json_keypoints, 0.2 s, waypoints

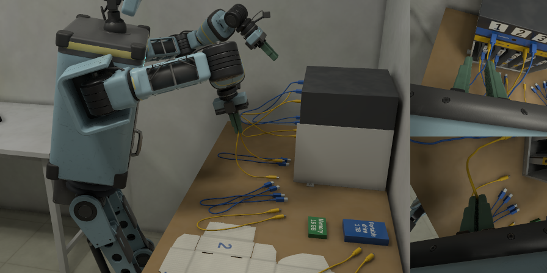R 424 18 1016, 27 -7 -96, 94 -22 28, 3. L 590 262 1210, 68 -20 -70, -29 -96 0, 22. Base. Camera 222 -1498 1632, 5 92 -39, 100 -6 -2
{"right": {"points": [392.2, 26.1, 1131.2, 413.6, 20.1, 1012.7, 435.0, 15.1, 1019.0]}, "left": {"points": [508.6, 286.6, 1294.0, 584.2, 242.0, 1209.5, 596.4, 282.1, 1209.7]}, "base": [0.0, 0.0, 0.000]}

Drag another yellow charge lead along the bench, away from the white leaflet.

{"right": {"points": [358.6, 34.5, 1099.6, 376.1, 28.9, 980.6, 395.3, 24.4, 985.4]}, "left": {"points": [508.3, 286.6, 1294.3, 583.9, 242.1, 1209.8, 596.2, 282.1, 1210.0]}, "base": [-0.1, -0.1, 0.000]}
